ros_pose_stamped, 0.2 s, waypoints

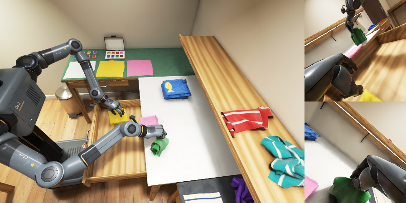R 802 -204 947, 39 -1 -92, 92 -2 39, 0, tips 16 36 124, 24 52 125, 6 53 126, -14 43 56. L 547 78 801, 32 -19 -93, -80 47 -37, 45, tips 17 -16 123, 26 -77 124, 6 -77 125, -13 -40 66. Base. Camera 656 -577 1721, 14 62 -77, 99 -15 5
right_pose: {position: {x: 0.8024, y: -0.2036, z: 0.9469}, orientation: {x: 0.699, y: 0.687, z: 0.139, w: 0.142}}
right_gripper: {position: 0.0000}
right_thumb: {thumb_x: 0.0156, thumb_y: 0.0362, thumb_z: 0.1242}
right_index: {index_x: 0.0239, index_y: 0.0519, index_z: 0.1253}
right_middle: {middle_x: 0.0056, middle_y: 0.0527, middle_z: 0.1263}
right_ring: {ring_x: -0.0135, ring_y: 0.0426, ring_z: 0.0564}
left_pose: {position: {x: 0.5472, y: 0.0778, z: 0.8006}, orientation: {x: -0.488, y: 0.853, z: -0.165, w: 0.090}}
left_gripper: {position: 0.0447}
left_thumb: {thumb_x: 0.0170, thumb_y: -0.0161, thumb_z: 0.1231}
left_index: {index_x: 0.0263, index_y: -0.0772, index_z: 0.1243}
left_middle: {middle_x: 0.0056, middle_y: -0.0774, middle_z: 0.1246}
left_ring: {ring_x: -0.0131, ring_y: -0.0400, ring_z: 0.0664}
base: {forward: 0.0000, left: 0.0000, turn_left: 0.000}

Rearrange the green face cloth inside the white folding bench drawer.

right_pose: {position: {x: 0.7867, y: -0.2039, z: 0.9392}, orientation: {x: 0.699, y: 0.687, z: 0.141, w: 0.143}}
right_thumb: {thumb_x: 0.0228, thumb_y: 0.0773, thumb_z: 0.1020}
right_index: {index_x: 0.0217, index_y: 0.0302, index_z: 0.1147}
right_middle: {middle_x: 0.0056, middle_y: 0.0316, middle_z: 0.1127}
right_ring: {ring_x: -0.0134, ring_y: 0.0426, ring_z: 0.0563}
left_pose: {position: {x: 0.5471, y: 0.0778, z: 0.8007}, orientation: {x: -0.488, y: 0.852, z: -0.165, w: 0.091}}
left_thumb: {thumb_x: 0.0170, thumb_y: -0.0158, thumb_z: 0.1231}
left_index: {index_x: 0.0262, index_y: -0.0774, index_z: 0.1243}
left_middle: {middle_x: 0.0056, middle_y: -0.0776, middle_z: 0.1246}
left_ring: {ring_x: -0.0131, ring_y: -0.0400, ring_z: 0.0665}
